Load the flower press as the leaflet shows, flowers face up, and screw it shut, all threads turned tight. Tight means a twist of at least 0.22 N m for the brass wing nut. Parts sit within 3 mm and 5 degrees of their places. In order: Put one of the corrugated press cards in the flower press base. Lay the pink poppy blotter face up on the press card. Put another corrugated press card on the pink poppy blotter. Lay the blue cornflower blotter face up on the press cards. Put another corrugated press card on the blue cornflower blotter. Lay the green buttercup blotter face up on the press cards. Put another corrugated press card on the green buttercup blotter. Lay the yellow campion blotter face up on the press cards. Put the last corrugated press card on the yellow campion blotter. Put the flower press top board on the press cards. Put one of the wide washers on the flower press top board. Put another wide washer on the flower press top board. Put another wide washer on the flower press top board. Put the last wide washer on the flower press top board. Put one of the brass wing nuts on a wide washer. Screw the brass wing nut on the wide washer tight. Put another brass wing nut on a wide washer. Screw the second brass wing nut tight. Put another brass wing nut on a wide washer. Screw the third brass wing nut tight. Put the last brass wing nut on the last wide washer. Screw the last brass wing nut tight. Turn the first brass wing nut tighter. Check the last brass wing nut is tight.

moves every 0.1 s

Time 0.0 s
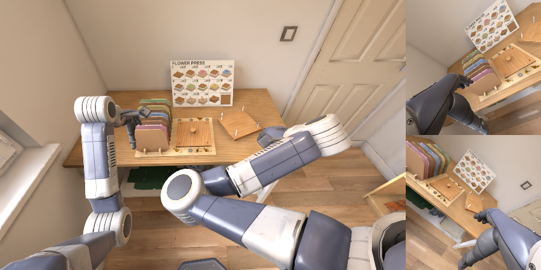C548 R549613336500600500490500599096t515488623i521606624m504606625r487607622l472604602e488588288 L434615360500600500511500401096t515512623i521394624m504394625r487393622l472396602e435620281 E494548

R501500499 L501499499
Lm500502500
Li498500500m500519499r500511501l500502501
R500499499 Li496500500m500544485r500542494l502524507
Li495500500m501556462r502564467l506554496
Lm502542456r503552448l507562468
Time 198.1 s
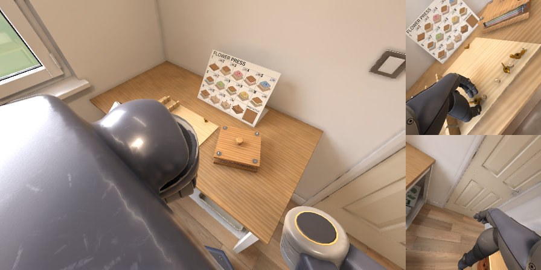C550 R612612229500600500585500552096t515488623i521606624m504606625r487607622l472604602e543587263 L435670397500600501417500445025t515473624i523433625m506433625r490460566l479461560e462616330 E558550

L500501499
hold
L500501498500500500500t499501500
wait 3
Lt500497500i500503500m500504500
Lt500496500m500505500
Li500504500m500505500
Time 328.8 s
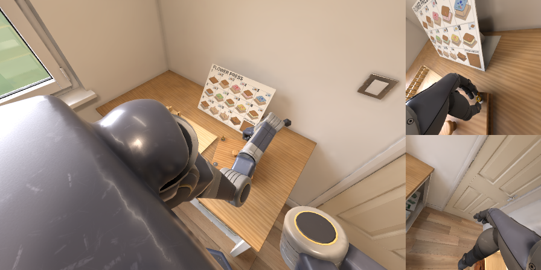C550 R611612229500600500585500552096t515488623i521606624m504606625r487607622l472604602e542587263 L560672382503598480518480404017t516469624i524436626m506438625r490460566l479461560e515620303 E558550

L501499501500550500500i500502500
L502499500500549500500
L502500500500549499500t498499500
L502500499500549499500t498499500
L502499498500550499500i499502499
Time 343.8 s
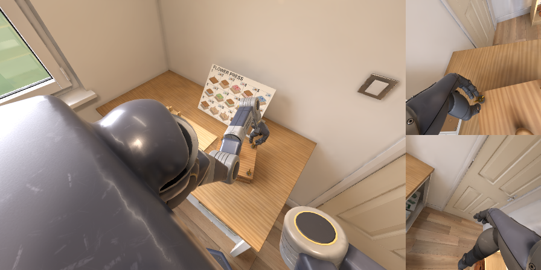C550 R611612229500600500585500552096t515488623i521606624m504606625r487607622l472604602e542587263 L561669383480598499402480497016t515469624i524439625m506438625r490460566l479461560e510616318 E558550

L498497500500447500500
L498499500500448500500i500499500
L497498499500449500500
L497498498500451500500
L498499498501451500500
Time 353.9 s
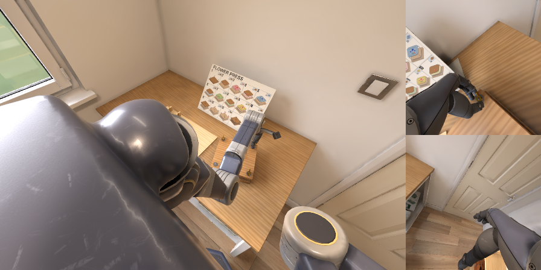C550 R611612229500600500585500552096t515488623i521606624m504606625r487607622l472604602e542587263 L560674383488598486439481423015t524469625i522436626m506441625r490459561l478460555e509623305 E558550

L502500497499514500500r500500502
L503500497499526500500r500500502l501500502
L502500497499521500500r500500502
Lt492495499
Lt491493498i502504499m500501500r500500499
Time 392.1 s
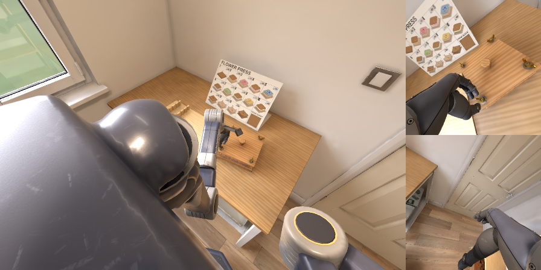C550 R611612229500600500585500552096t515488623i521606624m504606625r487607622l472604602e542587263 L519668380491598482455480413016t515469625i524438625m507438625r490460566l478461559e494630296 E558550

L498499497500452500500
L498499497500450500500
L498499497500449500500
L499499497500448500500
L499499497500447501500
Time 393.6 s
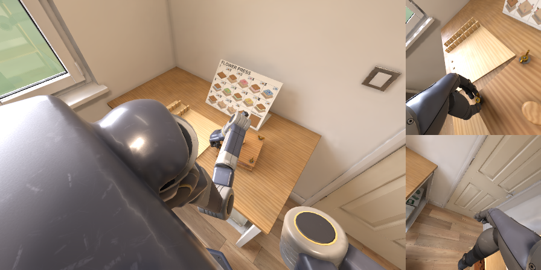C550 R611612229500600500585500552096t515488623i521606624m504606625r487607622l472604602e542587263 L519673379514598486572480434017t516469625i524437625m507438625r490460566l478461559e505627296 E558550

L501500501500553499500i500501500
L501500502500553500500
L501499501501552500500t499499499i500502500
L501499500501551499500
L501500500500549500500
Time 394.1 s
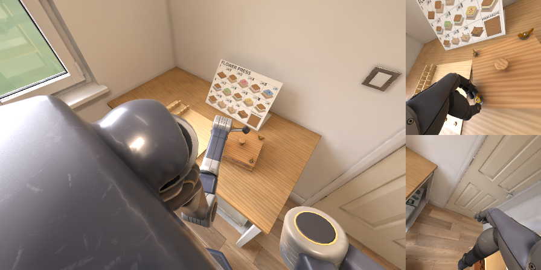C550 R611612229500600500585500552096t515488623i521606624m504606625r487607622l472604602e542587263 L519673380497598480484480403017t516469624i524437626m507438625r490460566l478461559e493631292 E558550

L501500500500548500500t498499500
L502499500500549500500t498499500
L502499499500550500500
L502499499500552500500e510493524
L502499498500553500500t498498499i500502499
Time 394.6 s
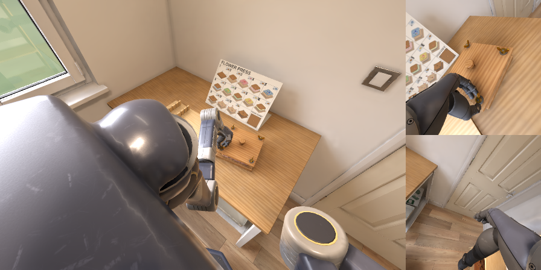C550 R611612229500600500585500552096t515488623i521606624m504606625r487607622l472604602e542587263 L520673381482598491412480457017t516470625i524438626m507438625r490460566l478461559e495629301 E558550

L501499498500553499500
L501499498500554500500
L501499497500554500500
L501499497499550500500t497498500
L500499498499531500500
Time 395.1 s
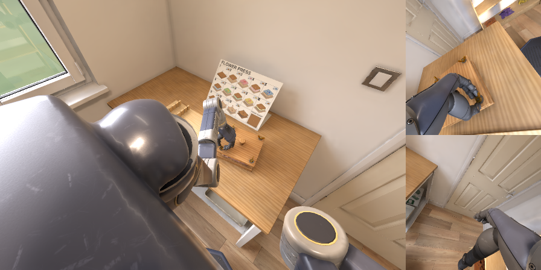C550 R611612229500600500585500552096t515488623i521606624m504606625r487607622l472604602e542587263 L521673380483598509413481546016t516469624i524439625m507438625r490460566l478461559e497623316 E558550

L499498499500511500500
Li500500501
L500499498
L500499498500497501500
L500495500500478501500
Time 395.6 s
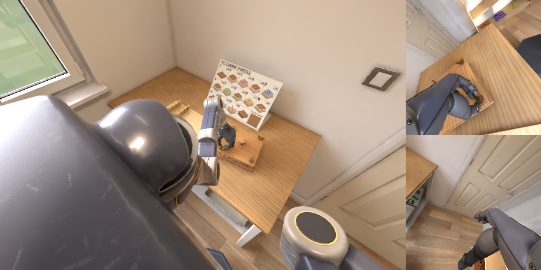C550 R611612229500600500585500552096t515488623i521606624m504606625r487607622l472604602e542587263 L521673380482598509413480544015t514468624i524438626m507438625r490460566l478461559e497623317 E558550

L499491501500457500500t498499499i499500499
L498488500500448500500
L498488499500447500500t501501500i500499500e502510472
L498491500500447500500t502501501
L497496500500448500500t502501501
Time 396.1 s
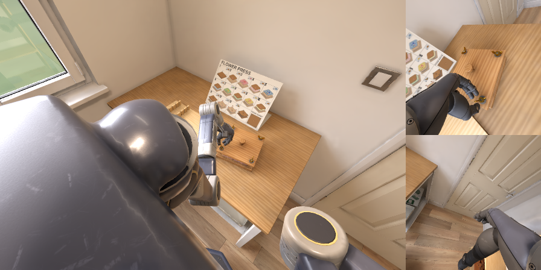C550 R611612229500600500585500552096t515488623i521606624m504606625r487607622l472604602e542587263 L520668381483598490415480452016t514468624i524437626m507438625r490460566l478461559e497628304 E558550

L497499499500449500500
L497499498500449500500
L497499498500450500500
L498499498500451500500
L499499497500451500500
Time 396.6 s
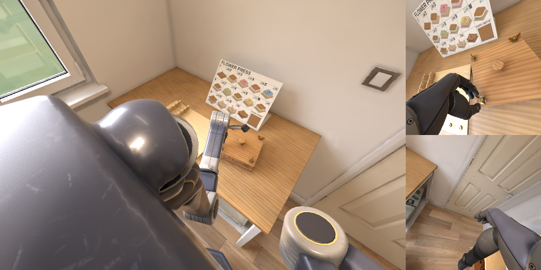C550 R611612229500600500585500552096t515488623i521606624m504606625r487607622l472604602e542587263 L519668380498598480490480403016t515468625i524437626m507438625r490460566l478461559e494631293 E558550

L499499497500450500500
L499499497500448500500
L499499497500447501500
L499499496500447501500e530488510
L499500496500446500500
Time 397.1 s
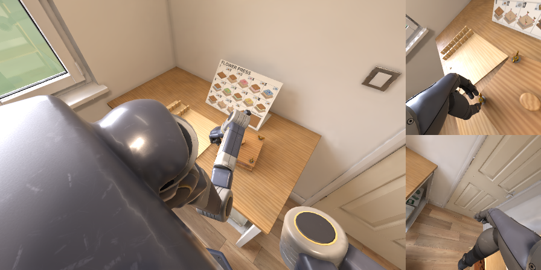C550 R611612229500600500585500552096t515488623i521606624m504606625r487607622l472604602e542587263 L519668379516598487576480439016t515468625i524437626m507438625r490460566l478461559e504628294 E558550

L500501496500446500500
L501502497500451500500
L501507498500470500500
L499512499500493500500
L498511500500521500500
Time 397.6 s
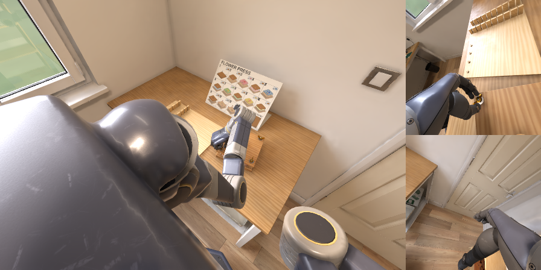C550 R611612229500600500585500552096t515488623i521606624m504606625r487607622l472604602e542587263 L519672379520598497597480484016t515468625i524437626m507438625r490460566l478461559e514622301 E558550

L498506501500543500500
L499502501500552500500
L500500501500554500500
L501499501500554499500
L501499501500553499500
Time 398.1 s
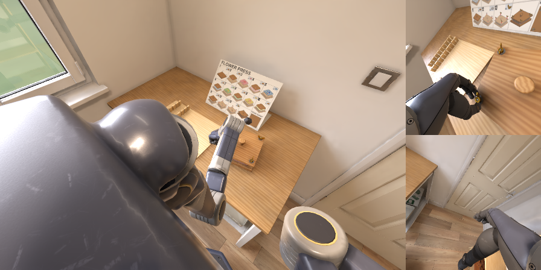C550 R611612229500600500585500552096t515488623i521606624m504606625r487607622l472604602e542587263 L519673379508598481540479411017t515469625i524436626m507438625r490460566l478461559e499630293 E558550

L501499501500552500500i500502499
L501499501500551500500t499500499
L501500500500549499500
L502499500501548499500
L502499499501549500500
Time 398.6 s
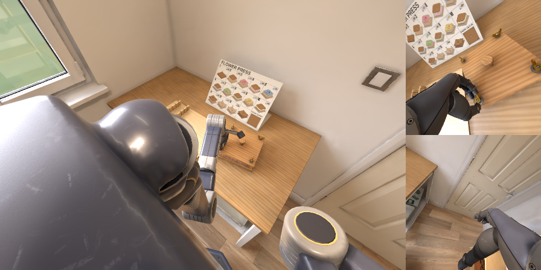C550 R611612229500600500585500552096t515488623i521606624m504606625r487607622l472604602e542587263 L519673380490598482451480415017t515470624i524437625m507438625r490460566l478461559e493631293 E558550

L502499499500550500500i500502500
L502499499500551500500
L502499498500553500500t499498500
L502499498500554500500e509489531
L501499498500554499500
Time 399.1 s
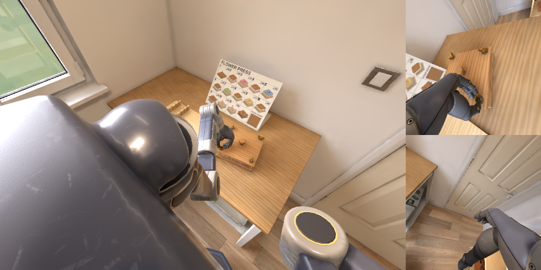C550 R611612229500600500585500552096t515488623i521606624m504606625r487607622l472604602e542587263 L521673381480598499402480495017t516470624i524438626m507438625r490460566l478461559e496627307 E558550

L501499497500554499500t498498500
L500498497500546500500i500501499
L499495499500508501500
L499491501500468501500
L499488500500451500500t498498499
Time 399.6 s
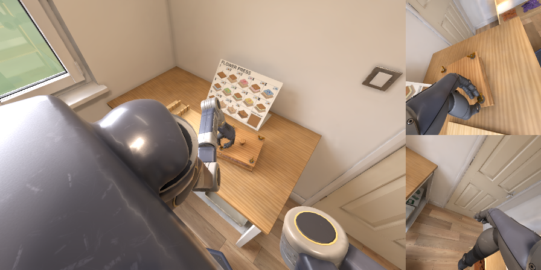C550 R611612229500600500585500552096t515488623i521606624m504606625r487607622l472604602e542587263 L521671380480598501402480510015t514468624i524439625m507438625r490460566l478461559e497624313 E558550

L498488499501447500500t500500499i500499501
L497492499501447500500t501501500
L497496500500447500500
L497499500500448500500
L497499499500449500500e499504478
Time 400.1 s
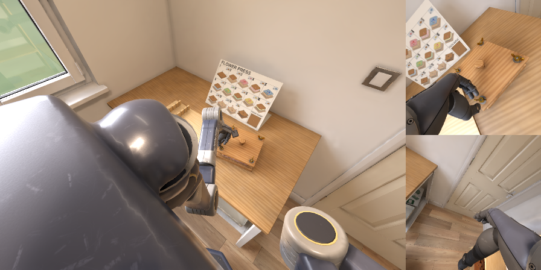C550 R611612229500600500585500552096t515488623i521606624m504606625r487607622l472604602e542587263 L519668381488598484440480423016t515469624i524438626m507438625r490460566l478461559e495630298 E558550

L497499498500450500500
L498499497500451500500
L498499497500451500500
L498499497500450500500
L499499497500448500500
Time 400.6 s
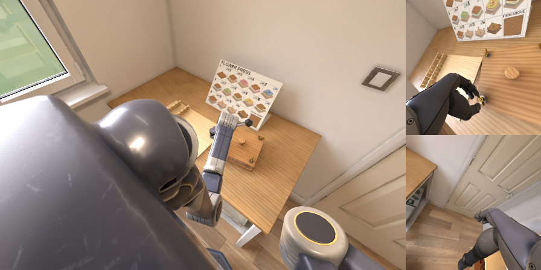C550 R611612229500600500585500552096t515488623i521606624m504606625r487607622l472604602e542587263 L519668379506598481528480406016t515469624i524438626m507438625r490460566l478461559e497630292 E558550

L499499497500447500500
L500499497500447500500
L500499496500447500500
L500500496500447501500
L500503497500450501500
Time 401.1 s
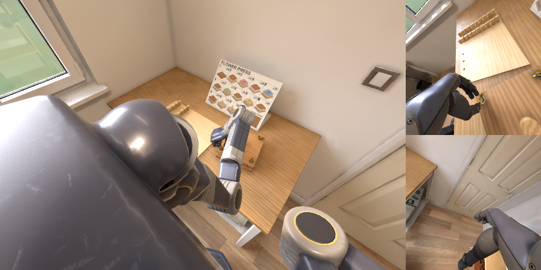C550 R611612229500600500585500552096t515488623i521606624m504606625r487607622l472604602e542587263 L519668379519598495594480473016t515469624i524438626m507438625r490460566l478461559e511624298 E558550

L500508498500469500500
L500512498
L499508499
hold
L500499499
